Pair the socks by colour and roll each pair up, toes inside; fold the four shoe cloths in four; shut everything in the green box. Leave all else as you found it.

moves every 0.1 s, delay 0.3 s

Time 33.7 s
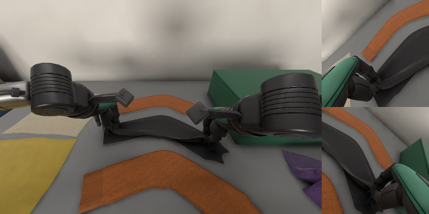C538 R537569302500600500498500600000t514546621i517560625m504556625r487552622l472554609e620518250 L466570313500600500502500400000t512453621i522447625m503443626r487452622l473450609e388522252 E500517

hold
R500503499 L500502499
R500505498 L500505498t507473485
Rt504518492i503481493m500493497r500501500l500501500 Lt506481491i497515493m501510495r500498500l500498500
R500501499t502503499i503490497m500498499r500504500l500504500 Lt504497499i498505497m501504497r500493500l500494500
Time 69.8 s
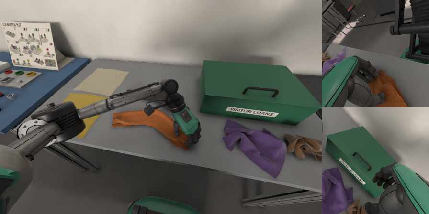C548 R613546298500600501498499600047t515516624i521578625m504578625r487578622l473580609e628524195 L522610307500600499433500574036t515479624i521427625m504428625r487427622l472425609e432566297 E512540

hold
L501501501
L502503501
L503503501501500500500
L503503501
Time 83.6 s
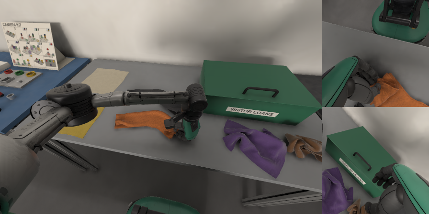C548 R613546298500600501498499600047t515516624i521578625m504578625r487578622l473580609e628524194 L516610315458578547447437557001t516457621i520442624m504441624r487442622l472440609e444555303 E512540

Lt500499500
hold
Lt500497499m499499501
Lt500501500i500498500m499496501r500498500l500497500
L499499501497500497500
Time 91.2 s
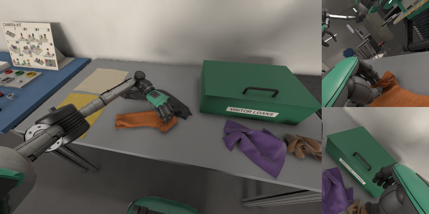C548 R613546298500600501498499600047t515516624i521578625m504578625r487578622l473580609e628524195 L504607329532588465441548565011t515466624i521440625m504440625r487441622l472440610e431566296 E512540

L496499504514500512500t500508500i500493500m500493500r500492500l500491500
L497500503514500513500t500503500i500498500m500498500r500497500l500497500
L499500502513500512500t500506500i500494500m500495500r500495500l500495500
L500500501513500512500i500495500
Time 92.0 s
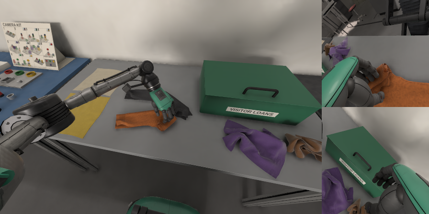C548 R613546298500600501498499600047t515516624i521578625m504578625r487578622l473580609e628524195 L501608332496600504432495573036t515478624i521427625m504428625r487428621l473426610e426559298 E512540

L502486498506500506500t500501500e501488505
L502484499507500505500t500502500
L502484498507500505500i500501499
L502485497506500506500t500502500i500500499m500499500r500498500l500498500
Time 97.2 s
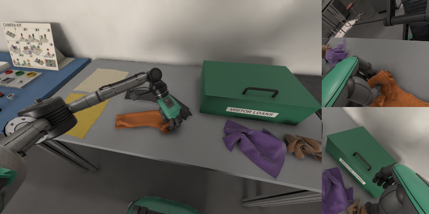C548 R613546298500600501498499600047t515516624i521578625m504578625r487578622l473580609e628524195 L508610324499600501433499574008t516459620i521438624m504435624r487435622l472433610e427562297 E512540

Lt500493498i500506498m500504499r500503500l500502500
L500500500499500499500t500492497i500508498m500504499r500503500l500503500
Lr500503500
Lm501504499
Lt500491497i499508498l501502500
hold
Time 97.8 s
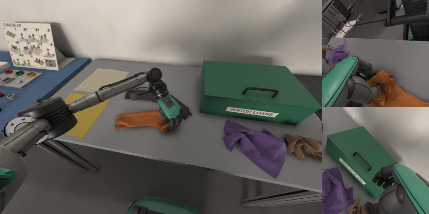C548 R613546298500600501498499600047t515516624i521578625m504578625r487578622l473580609e628524195 L508610324500600500432500574005t517458621i521439624m504438624r487440622l472438610e427562297 E512540

Li499509497m500504499r500501500
Lt500490497r500502500l500501500
hold
Li500510497m500505499l500501500
Lt500489496
Lr500502500l500501500
Li499511497m500505498l500501500
hold
Lt500488495l500501500
Li500511496m500505498r501502499
hold
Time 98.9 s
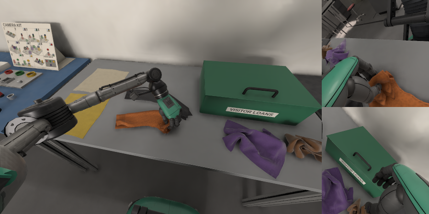C548 R613546298500600501498499600047t515516624i521578625m504578625r487578622l473580609e628524195 L508610324500600500433500574004t517459622i521439625m504440625r487444622l473442609e427562297 E512540

hold
Lr500501500
L499498500498500498500m501505498l500501500
L500495500493500494500
L500493500490499491500
L500492500489500490500
L499492500489500490500
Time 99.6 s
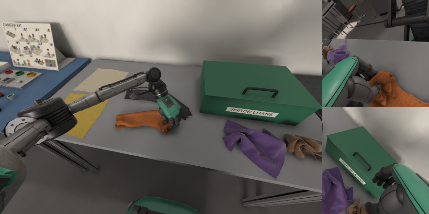C548 R613546298500600501498499600047t515516624i521578625m504578625r487578622l473580609e628524195 L508609324502600498433503574003t517459622i521439625m504441625r488445622l472444609e427562297 E512540

L499492501489500490500
L499493501489500491500
L499493501489500491500
L499493502489500490500
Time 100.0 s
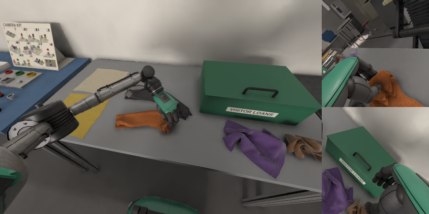C548 R613546298500600501498499600047t515516624i521578625m504578625r487578622l473580609e628524195 L509605324519596480435528571003t517458622i521439626m504441625r488445622l472444609e428565296 E512540

L498493502489500490500
L497495503491500492500
L496499504493500494500
L495503506494500495500
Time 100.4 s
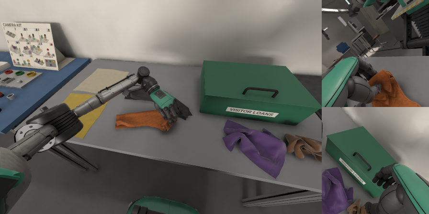C548 R613546298500600501498499600047t515516624i521578625m504578625r487578622l473580609e628524194 L508602324533588465441548565003t517458622i521439626m504440625r488445622l472444609e430567295 E512540

L494505506495500496500
L494505506495500496500
L494505506495500496500
L495506506496500496500
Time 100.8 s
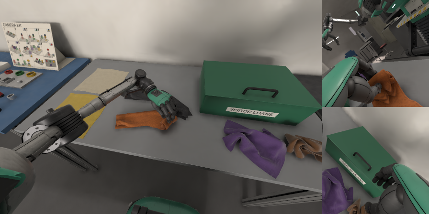C548 R613546298500600501498499600047t515516624i521578625m504578625r487578622l473580609e628524194 L507603326540581457445559560003t517458622i521439626m504440625r488445622l472444609e434569295 E512540

L495506506496500496500
L495507505495500496500
L495507505495500496500
L497505503496500497500
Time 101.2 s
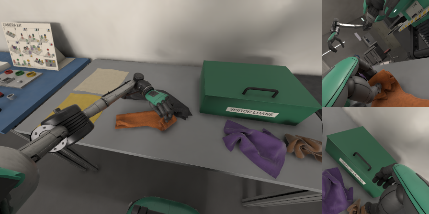C548 R613546298500600501498499600047t515516624i521578625m504578625r487578622l473580609e628524194 L505605328544576452449565556003t517458622i521439626m504440625r488445622l472444609e437569296 E512540

L498502501
hold
L500500500
hold
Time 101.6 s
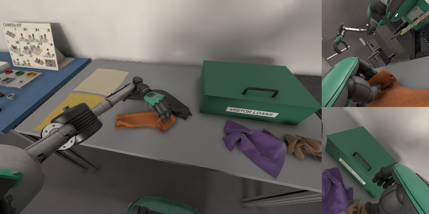C548 R613546298500600501498499600047t515516624i521578625m504578625r487578622l473580609e628524194 L503607330548570447453572551003t517458622i521439626m504440625r488445622l472444609e443568297 E512540

hold
hold
L499501501503500502500t500490497m500505498r500499500l500499500
L498502501506500504500t499499500i500506498m500502499r500496500l500496500
L498501501508500507500t498509502i500499499m500497500r500492500l500494500
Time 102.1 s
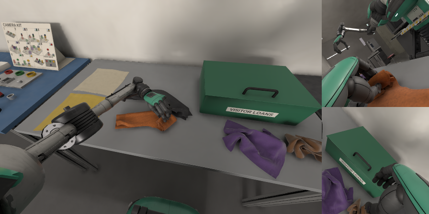C548 R613546298500600501498499600047t515516624i521578625m504578625r487578622l473580609e628524194 L503607330548570447452572551003t517458622i521439626m504440625r488445622l472444609e443568297 E512540

L498501501510500509500t498510502i500499500l500494500e481495501
L498501502513500511500t498514502i500494500m500493500r500492500l500493500
L498501502514500512500t499508501i500496500m500497500r500497500
L499501501514500512500t500507500i500494500m500494500r500494500l500492500
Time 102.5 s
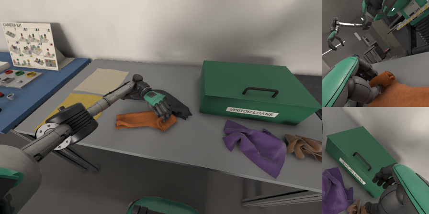C548 R613546298500600501498499600047t515516624i521578625m504578625r487578622l473580609e628524195 L502608331541580456446560559011t516465624i521438625m504438625r488438622l472438609e438567297 E512540

L499501501514500512500t500502500i500498500m500499500r500498500l500496500
L499500501514500512500t501507500i500494500m500495500r500494500l500493500
L499500501513500513500t500505500i500497500m500498500r500498500l500497500
L500500500513500512500t500507500i500493500m500494500r500494500l500495500
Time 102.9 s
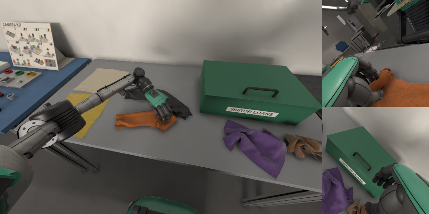C548 R613546298500600501498499600047t515516624i521578625m504578625r487578622l473580609e628524195 L501609332527592472438539568025t515473624i521433625m504433625r487433622l472431610e432565297 E512540

L500499500514500512500t500503500i500496500r500497500l500498500
L500498499514500512500t500503500i500495500m500494500r500496500l500496500
L501498498514500512500i500497500
L502498498513500512500m500497500
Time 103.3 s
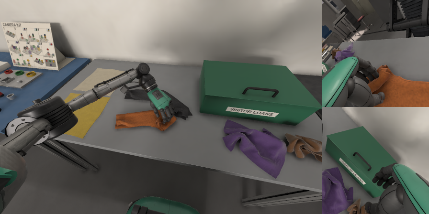C548 R613546298500600501498499600047t515516624i521578625m504578625r487578622l473580609e628524195 L500609333506600494433509573038t515480624i521426625m504427625r487427622l472426610e426561297 E512540

L502498498512500511500t500501500i500498500m500498500r500499500e500490504
L502494498509500508500i500499500
L501489499506500506500t500501500r500499500l500499500
L501485499505500505500
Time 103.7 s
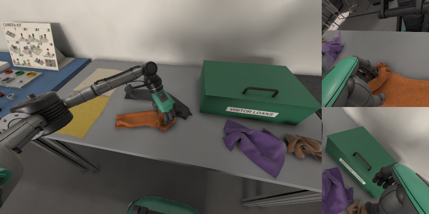C548 R613546298500600501498499600047t515516624i521578625m504578625r487578622l473580609e628524195 L501608333489598513433483572042t515481624i521423625m504424625r487425622l472423610e425557299 E512540

L501483499505500505500t500502500r500498500l500498500
L502483499505500504500i500501500m500501500
L503485497505500504500t500502500i500500501m500500501r500498500l500498500
L506490493506500506500
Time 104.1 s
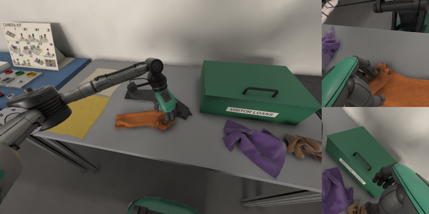C548 R613546298500600501498499600047t515516624i521578625m504578625r487578622l473580609e628524194 L501603332481596521435472571044t515481624i521422625m504422625r487424622l472422610e426554300 E512540

L511495487507500507500t500503500i500498500m500498500r500498500l500498500
L514497485508500507500
L514498485508500507500r500498500l500498500
L514498484508500507500t501502500i500498500m500498500r500498500l500498500
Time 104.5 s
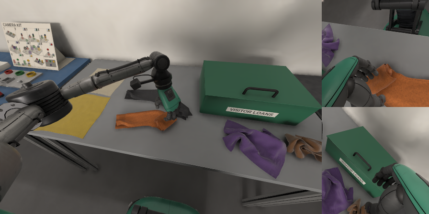C548 R613546298500600501498499600047t515516624i521578625m504578625r487578622l473580609e628524195 L502598331474592529437461568046t515483624i521422626m504422626r487422622l472420610e427551301 E512540

L513498485508500507500i500499500e516493506
L508498491
hold
L500500499500500500500
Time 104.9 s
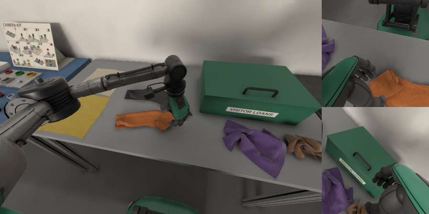C548 R613546298500600501498499600047t515516624i521578625m504578625r487578622l473580609e628524195 L509597324463584541443445561051t515486624i521420625m504420625r487420622l472418610e435549304 E512540

hold
hold
L498505503498499498500t500502500i500498500m500499500r500498500l501498500
L497511505495498496500i500497500m500498500r500497500l501497500
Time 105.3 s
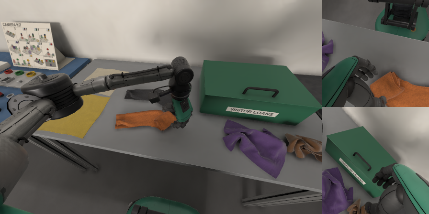C548 R613546298500600501498499600047t515516624i521578625m504578625r487578622l473580609e628524194 L509596323462582542444443560052t515487624i521420625m504420625r487420622l472417610e436549304 E512540

L496513506494497495500t500503500m500497500
L495512507495496495500i500498500r500498500
L496512506495496495500t500503500i500498500m500497500r500498500l500498500
L497512505496497495500t500501500i500499500m500499500l500499500
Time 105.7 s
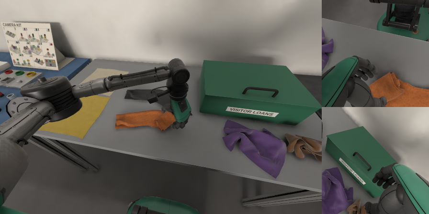C548 R613546298500600501498499600047t515516624i521578625m504578625r487578622l473580609e628524195 L509600324464586537441448562055t515488624i521418625m504418625r487417622l473415610e434550304 E512540

L497510503497498497500
L498507502498499498500m500501500r500501500l499500499
L499506500r500501500l500500499
L500506500499500499500t500498500l500501500
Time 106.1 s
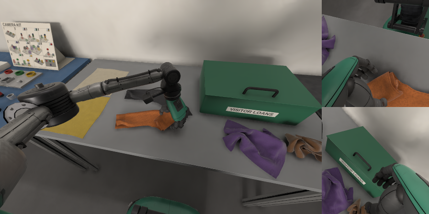C548 R613546298500600501498499600047t515516624i521578625m504578625r487578622l473580609e628524194 L507605326469590530434457562059t515490624i521416625m504416625r487415622l473413610e431553302 E512540

L500506500499500498500t500499500i500501500
L500505500t500497500i500503500m500503500r500502500l500503500
L499503501500500500500t500496500i500502500m500501500r500506500l500506500
L499501501501500502500t500490500i500504500m500503500
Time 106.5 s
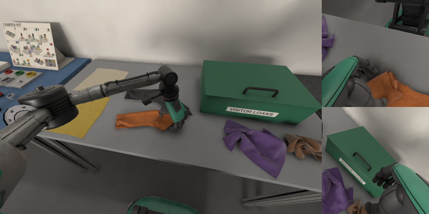C548 R613546298500600501498499600047t515516624i521578625m504578625r487578622l473580609e628524195 L507608326470591527433460562058t515490624i521416625m504417625r487416622l473414609e430555301 E512540

L498501501502500502500t501484498i500507499m500504499r500505500l500504500
L498501501502500502500t501485498i500508499m500505499r500504500l500503500
L499500501502500502500t501483497i500511499m500508499r500505500l500505500
L499499501502500502500t500487497i500509499m500508499r500506500l500506500
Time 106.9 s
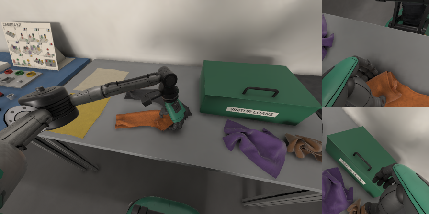C548 R613546298500600501498499600047t515516624i521578625m504578625r487578622l473580609e628524195 L507609327470591528433459562048t515483624i521420625m504419625r487422622l473420609e430555301 E512540

L499499500502500502500t500491498i500508499m500507499r500506500l500506500
L499499500502500502500t500498500i500504500m500505500r500506500l500506500
L500500501502501502500t500504502i500501501r500505500l500505500
L499500501502501502500t499505502i500499501m500501501r500504500l500504500
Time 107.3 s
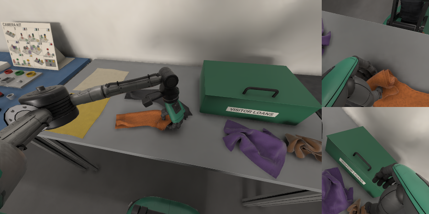C548 R613546298500600501498499600047t515516624i521578625m504578625r487578622l473580609e628524194 L506609327467589530434455561019t516464621i521432624m504428624r487428622l472426609e431555301 E512540

L499500501502500502500t499506502r500501500l500501500
L499499501502500502500t499508502i500498501m500500501r500498500l500498500
L499500501502500502500
L498500501502500502500
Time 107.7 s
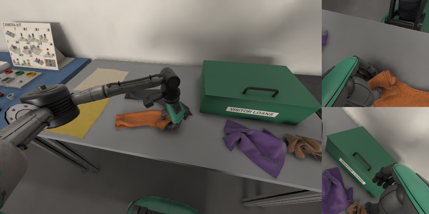C548 R613546298500600501498499600047t515516624i521578625m504578625r487578622l473580609e628524194 L506609328465588533436452560019t516467623i521434625m504431624r487434622l472432609e431554302 E512540

hold
hold
hold
hold
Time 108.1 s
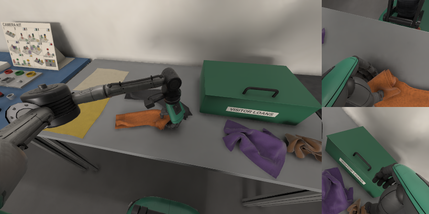C548 R613546298500600501498499600047t515516624i521578625m504578625r487578622l473580609e628524194 L505609328462585536437448558027t515474624i521432626m504431625r487431622l472430609e432554302 E512540

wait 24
L499498501497498495500
L497496502493497490500i500501500m500501500
L495495503491497487500
L495495504491497486500
L495496503491496487500
L495497503491496487500r500501500
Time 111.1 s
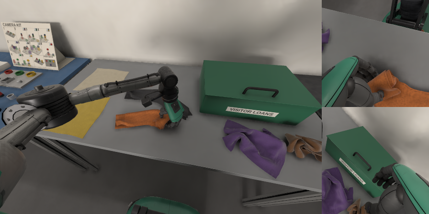C548 R613546298500600501498499600047t515516624i521578625m504578625r487578622l473580609e628524194 L505608328468590531433456559027t515474624i521432626m504432625r487431622l472430609e429555301 E512540

L495497504491497487500
L494497504491497487500
L494498503491497487500
L494499503491496487500t500499500i500501500r500501500l500502500
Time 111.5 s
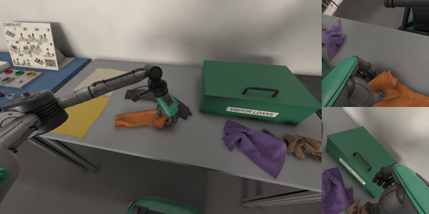C548 R613546298500600501498499600047t515516624i521578625m504578625r487578622l473580609e628524194 L503607330488598515422481560027t515474624i521432626m504432625r487432622l472430609e421558297 E512540

L495499504491496487500r500500499l500501500
L494499504491497487500e492505493
L494499503491497487500
L494500503491496487500m500501500
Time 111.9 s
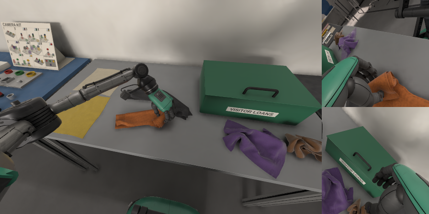C548 R613546298500600501498499600047t515516624i521578625m504578625r487578622l473580609e628524194 L502606330505600503418502557027t515474624i521433626m504432625r487432622l472430609e417560294 E512540

L494500503491496487500
L494500503492497488500
L494501503492497488500
L494501503491497487500r500501501
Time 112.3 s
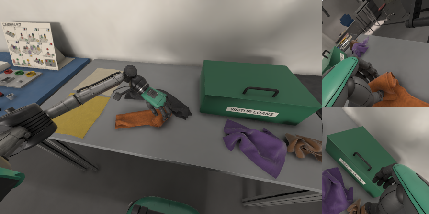C548 R613546298500600501498499600047t515516624i521578625m504578625r487578622l473580609e628524194 L500605332527596490418529550025t515473624i521433626m504433625r487432621l472431609e414564290 E512540

L494501503491497487500
L494501503491497487500r500501500
L495502503491497487500
L496502503492497488500
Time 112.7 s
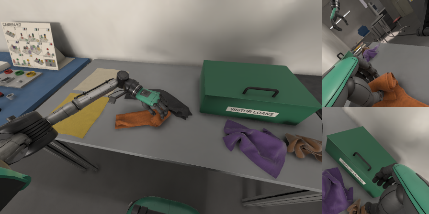C548 R613546298500600501498499600047t515516624i521578625m504578625r487578622l473580609e628524194 L498605333543588481423547543025t515473624i521433626m504433625r487432621l472431609e414567288 E512540

L497501501495498493500
hold
hold
hold
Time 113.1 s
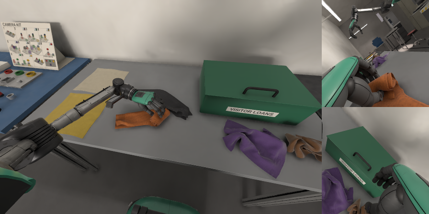C548 R613546298500600501498499600047t515516624i521578625m504578625r487578622l473580609e628524194 L496605334561574472433567531025t515473624i521433626m504433625r487433621l472431609e417572285 E512540

hold
hold
hold
L500500500
